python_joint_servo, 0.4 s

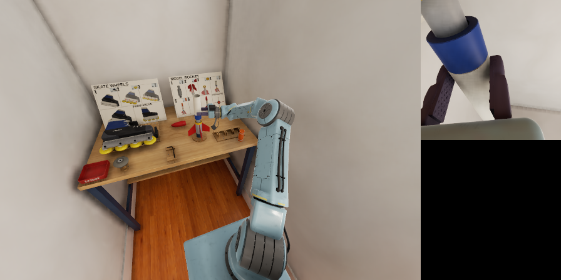R joints 38 55 37 79 41 85 -148, 691 -2 196, 26 97 -1, -97 26 1, 40. Torso joints 382. Camera 19 158 617, 70 -24 -67, -32 -95 0
arm.servo_j([0.666, 0.957, 0.648, 1.381, 0.715, 1.487, -2.583])
arm.gripper.move(0.040)
torso.move(0.382)

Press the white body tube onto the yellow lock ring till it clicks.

arm.servo_j([0.667, 0.984, 0.649, 1.387, 0.712, 1.476, -2.606])
arm.gripper.move(0.030)
